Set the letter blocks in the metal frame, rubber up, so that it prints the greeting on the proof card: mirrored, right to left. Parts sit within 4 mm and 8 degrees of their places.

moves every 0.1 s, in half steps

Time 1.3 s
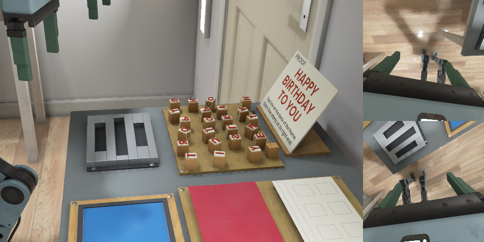C530 R447579427499600500489500401110e417537357 L458583524501600499488499401110e445543599

hold
B501501496
B504502485
B508504470
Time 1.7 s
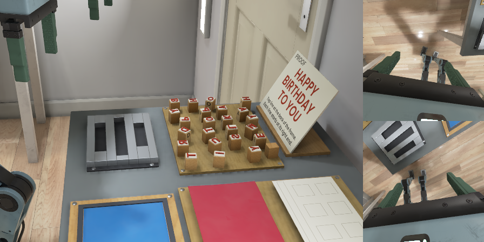C530 R446579425499600500486500401110e416537356 L460583522501600499485499401110e448543598

B512506456
B516507444
B519508435
B520509430
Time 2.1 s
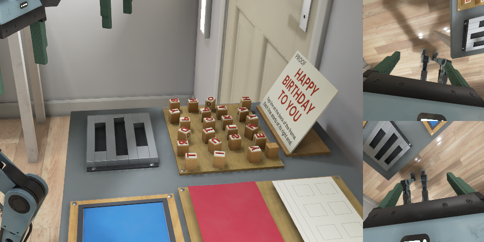C530 R442579412499600500469500405110e401537350 L472583505500600499469499405110e471543584

B521509427
B521509427
B520509431
B517508438
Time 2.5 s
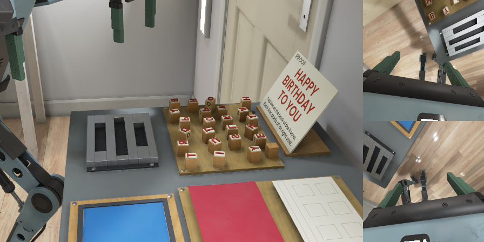C530 R434579398499600500449500414110e381537346 L483583483500600499449499414110e499543560

B514507448
B511505460
B508503474
B503501489
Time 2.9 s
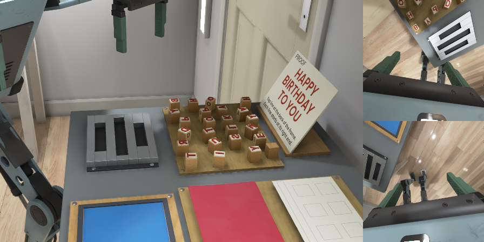C530 R429579392499600500441500420110e368537346 L487584471500600499440499420110e513543543

hold
hold
hold
hold
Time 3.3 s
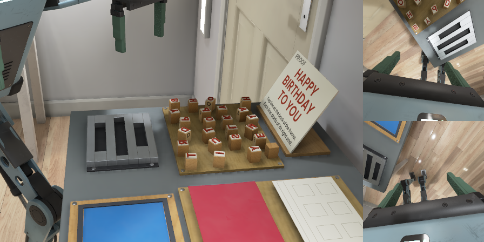C530 R428579392499600500441500419110e368537346 L486583471500600499440499420110e513543543

L501492490500508500500
L500482479500518500500
L501470462500532500500
L502460448500546500500
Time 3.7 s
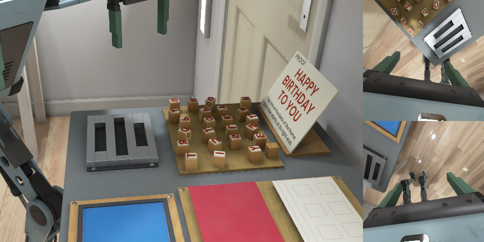C530 R428579392499600500441500419110e368537346 L487579465500600499427499431110e513541538

L504450435502556499500
L504444431503562501500e493462428
L503446433501558502500e485454435
L504452442500552500500e486464448
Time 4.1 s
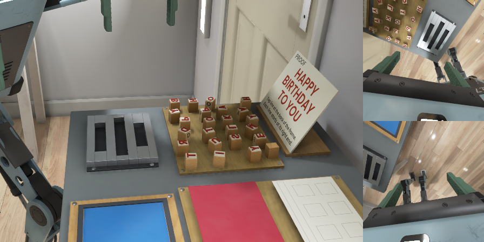C530 R428579392499600500441500420110e368537346 L487567451500600500405500468110e512534523

L501466458500538500500e489480458
L502478471500524500500e491482477
L502490487499512498500e494486494
hold
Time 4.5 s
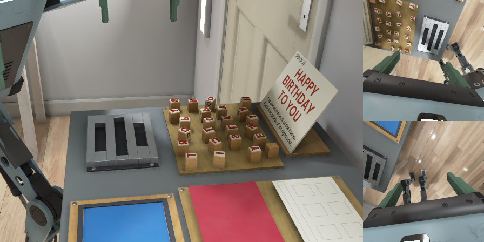C530 R428579392499600500441500419110e368537346 L487563446500600500401500484110e510530516

L500500500
hold
L502500499500500500460
L506502506500500500460
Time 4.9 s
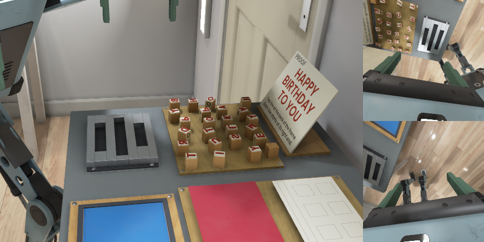C530 R428579392499600500441500420110e368537346 L488563446500600500401500484099e510530516

L514508513498500501460
L525520523498500501460
L533534529500500500460
L540552537500500500466
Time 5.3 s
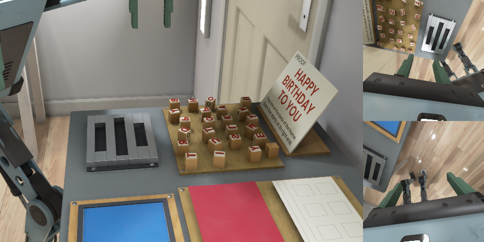C530 R428579392499600500441500420110e368537346 L494568451500600500401500484041e512534522

L546568543
L548582544e511546558
L548590544e506544559
L548600544
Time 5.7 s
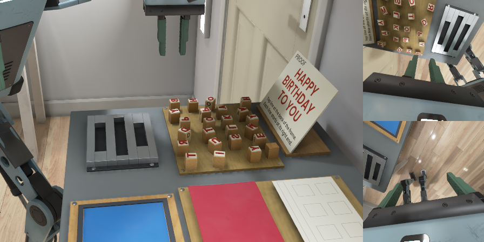C530 R428579392499600500441500420110e368537346 L504586461500600499401500484029e514543535

L547608545
L541602539
L536592534
L527570523
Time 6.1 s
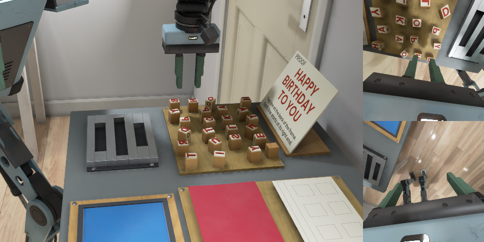C530 R428579392499600500441500419110e368537346 L513608469500600500401500484029e514555545

L519548517500502500500
L509524508
L502508503500500500500
L499500498
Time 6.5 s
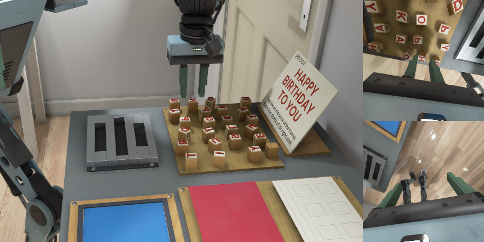C530 R428579392499600500441500420110e368537346 L515612470500600499401500485029e514558548

hold
L500500500
L503510501e500496500
L506520499
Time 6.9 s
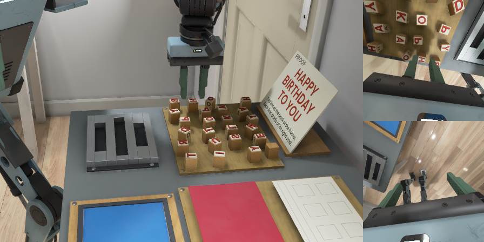C530 R428579392499600500441500419110e368537346 L515614470500600499401500485029e514558548

L506526499
L503528501
L500522500
L500514500
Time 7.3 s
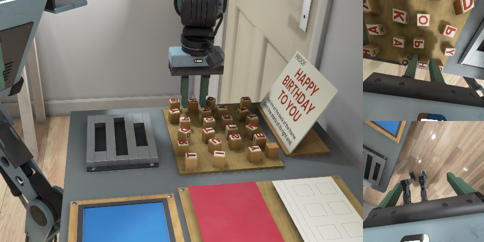C530 R428579392499600500441500420110e368537346 L516619470500600499401500485029e514560547

L500506500
hold
hold
L500500500500500500471
hold
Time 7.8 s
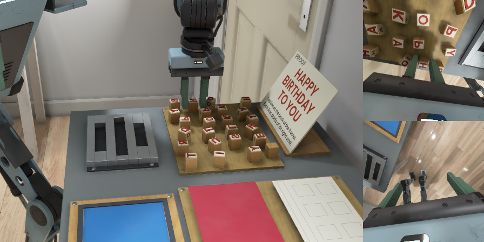C530 R428579392499600500441500420110e368537346 L516619470500600499401500485025e514560547

hold
hold
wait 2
L500486500
L499470498
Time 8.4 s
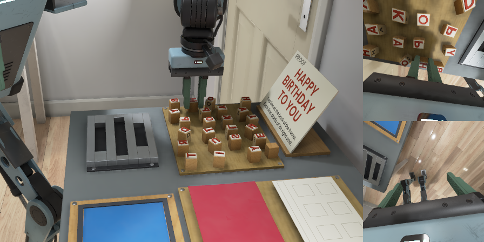C530 R428579392499600500441500420110e368537346 L516618470500600499401500485020e514560547

L499456498
L498452497
L497460495500512500500
L494474490500528500500
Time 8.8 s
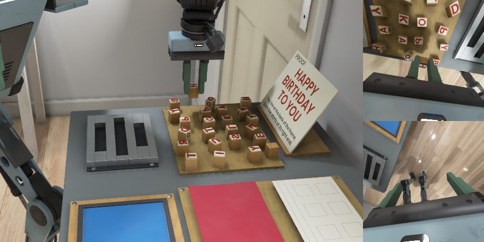C530 R428579392499600500441500420110e368537346 L515609469500600499401500488020e514557547

L487488482500550500500e503490482
L479494473500570500500e506492474
L475498466500588500500e507496464
L472500463500598500500e506500459
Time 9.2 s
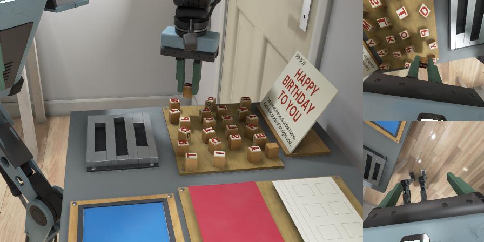C530 R428579392499600500441500420110e368537346 L511607464500600500407500536020e515555541

L470496460498602501500e505498458
L470498460498604501500e504500456
L470500460500604500500e503500454
L471500459500604500500e502502452
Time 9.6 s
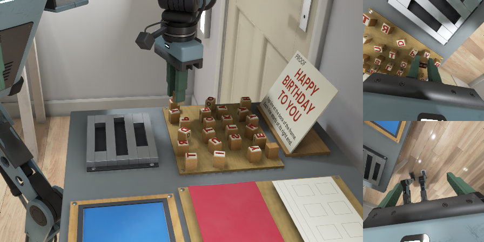C530 R428579392499600500441500420110e368537346 L505607455500600499458501591020e516555532

L470500460498604501500e501502453
L470500460498604501500e500504456
L470498460498604501500e498502453
L470502460500604500500e497504451
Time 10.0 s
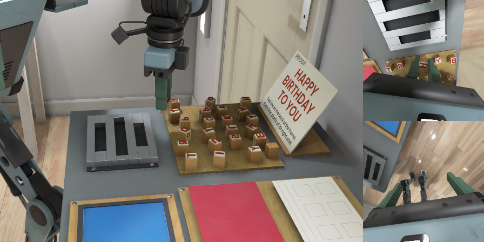C530 R428579392499600500441500420110e368537346 L498607446500600499534501594020e516556522

L471502462499602498500e495504452
L471502462497602499500e495502459
L474500464498594501500
L477504469500580500500
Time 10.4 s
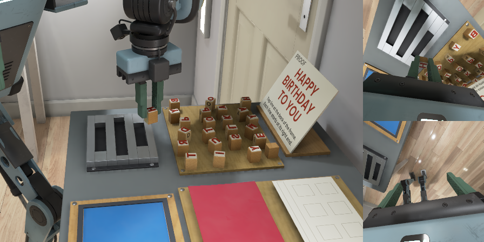C530 R428579392499600500441500420110e368537346 L492607438500600499589501547020e515556512

L483514480500560500500
L491524489500540500500
L496532493500520500500
L495534496
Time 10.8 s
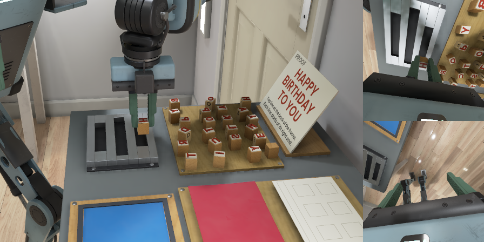C530 R428579392499600500441500419110e368537346 L490612435500600499599500516020e514559508

L497522499
L500508500
hold
hold
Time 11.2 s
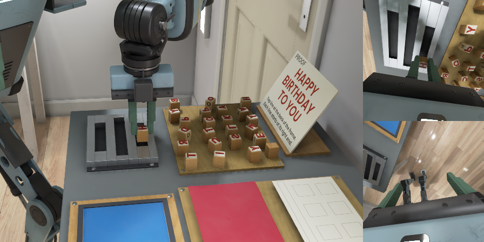C530 R428579392499600500441500420110e368537346 L489615435500600499599500516020e514561508

L498504501
L498510501
L498514501
L499516498
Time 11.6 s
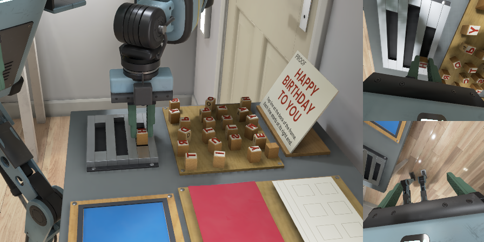C530 R428579392499600500441500420110e368537346 L489617435500600499599500516020e514562508

L500516496
L501514495e499500494
L501510497
L501506497
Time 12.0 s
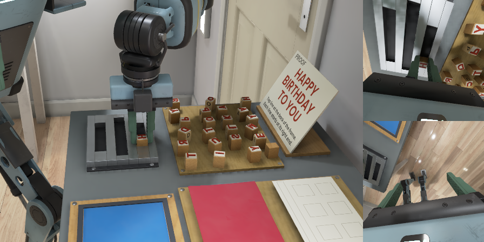C530 R428579392499600500441500420110e368537346 L489619434500600500599500516020e514563507

hold
hold
L501500497500500500512
hold
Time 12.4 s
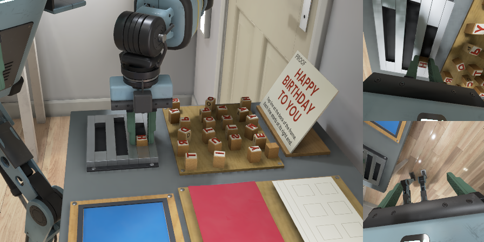C530 R428579392499600500441500420110e368537346 L489620434500600500599500516031e514563507

hold
hold
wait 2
L500482500
L503464501500498500500
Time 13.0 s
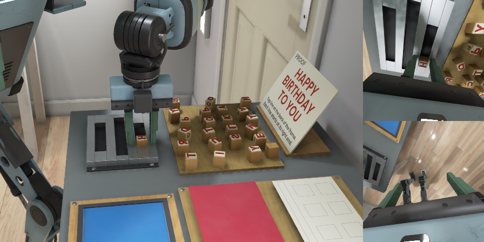C530 R428579392499600500441500420110e368537346 L489618434500600500599500516032e514562507

L507460505500488500500
L514468508500474500500
L526478513500454500500
L537488520500434500500e505490529
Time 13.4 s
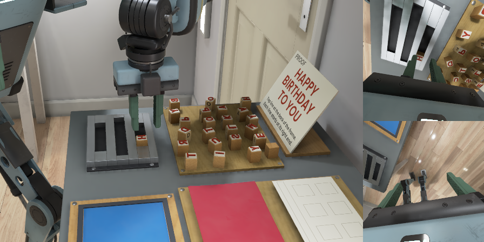C530 R428579392499600500441500420110e368537346 L492611435500600499594500534032e514559510

L547494526500416500500e507490540
L551494528500406500500e506494538
L554496529500402500500e505498536
L554496529500402500500e504496539
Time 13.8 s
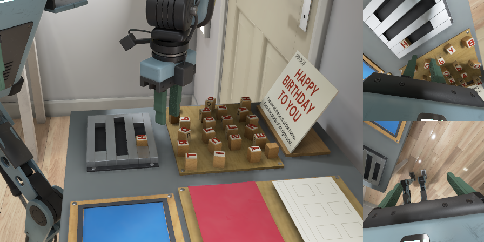C530 R428579392499600500441500419110e368537346 L503610441500600499553501585032e516558518

L554496529502402499500
L554498529502402499500
L554500529500404500500
L555502531500402500500e500494532
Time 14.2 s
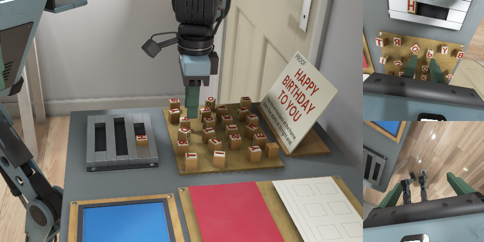C530 R428579392499600500441500420110e368537346 L515610447500600499483501599032e516558525

L554500529502402499500
L553500527502404499500
L554506529500402500500
L554506529500402500500
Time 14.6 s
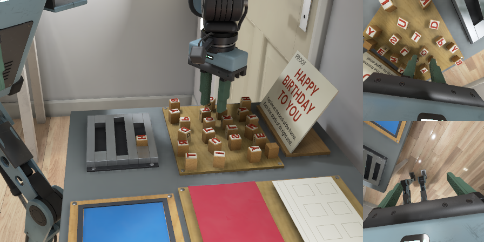C530 R428579392499600500441500420110e368537346 L526610454500600499421500562032e516558531

L554504529502402499500e499498522
L551504528502404499500e499494514
L548506527500412500500e499498514
L541508523500426500500
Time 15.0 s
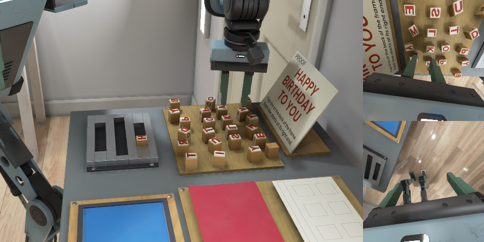C530 R428578392499600500441500420110e368537346 L537611460500600499400500496032e516558534

L531510517502444499500
L519506510501464497500
L510504506499482498500
hold
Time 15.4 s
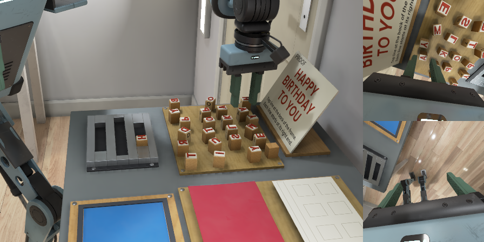C530 R428579392499600500441500420110e368537346 L542612462500600499406500467032e516559536

hold
L499500498500500500500
hold
hold
L501508502
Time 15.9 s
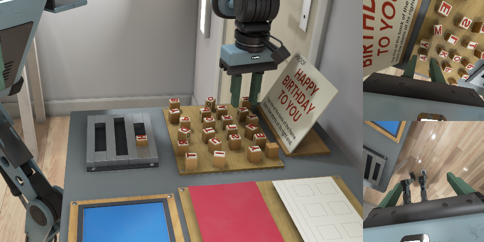C530 R428579392499600500441500420110e368537346 L542613462500600499406500466032e516559536

L501518502
L500526500
L500528500
L500522500
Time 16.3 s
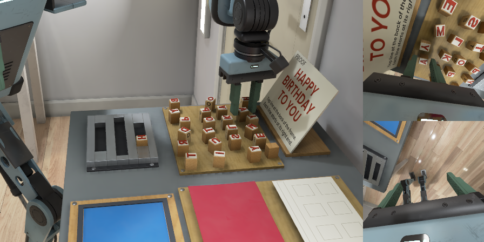C530 R428579392499600500441500420110e368537346 L542618463500600499406500466032e516561536

L500514500
hold
hold
L500500500500502500468
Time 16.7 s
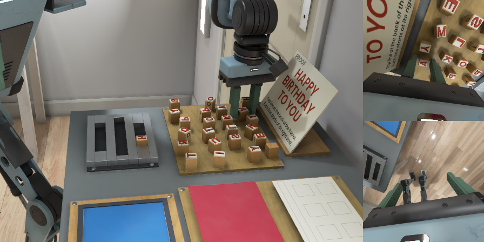C530 R428579392499600500441500420110e368537346 L542619462500600499406500467032e516562536

hold
hold
hold
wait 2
L500486500
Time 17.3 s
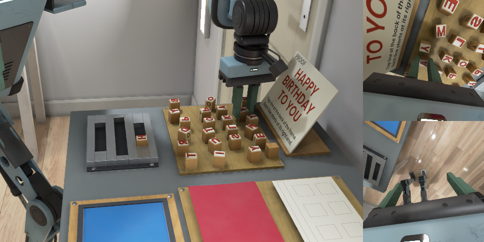C530 R428579392499600500441500420110e368537346 L542619462500600499406500467020e516562536

L500470500
L499456498
L495452496e501476497
L484460493e499474498
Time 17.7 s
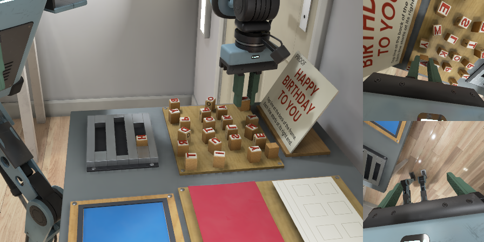C530 R428579392499600500441500420110e368537346 L542611462500600499406500467020e516558536

L470472488500502500500e500482496
L442484476500506500500
L416496468501508502500
L398494455500510500500
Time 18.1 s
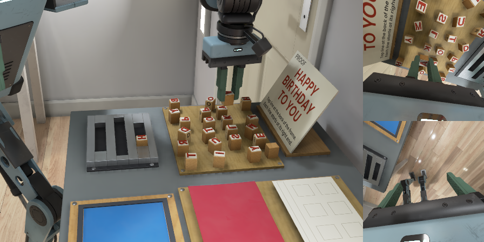C530 R428579392499600500441500420110e368537346 L530607458500600499404500471020e516556534

L384496452500512500500
L379498450500512500500e500492449
L379498450499512503500e499490443
L391500455499510503500
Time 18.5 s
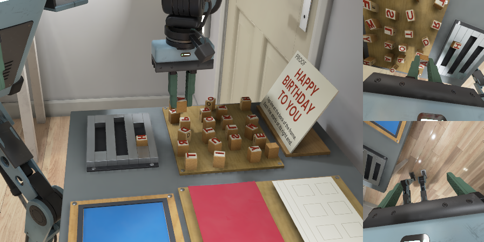C530 R428579392499600500441500420110e368537346 L505606447500600499402500479020e516555524

L406506462501508502500
L433516472500506500500
L459532485500504500500
L477540492
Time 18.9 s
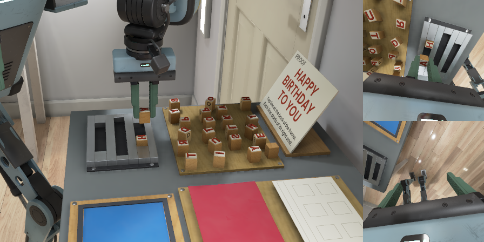C530 R428579392499600500441500420110e368537346 L489610441500600500401500484020e515557514

L491536496498502501500
L497522499
hold
hold
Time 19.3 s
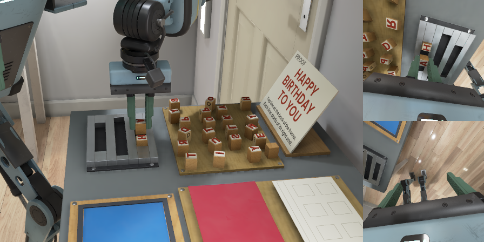C530 R428579392499600500441500420110e368537346 L488615440500600499401500484020e515559513

L500500500
L501502497
L501504490
L503508485
L502512487
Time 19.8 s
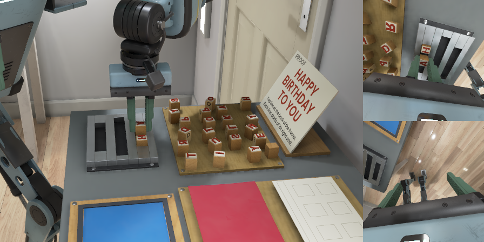C530 R428579392499600500441500420110e368537346 L488616438500600499401500485020e515560512

L501514495
L501514495
L501514495e499500494
L500512496
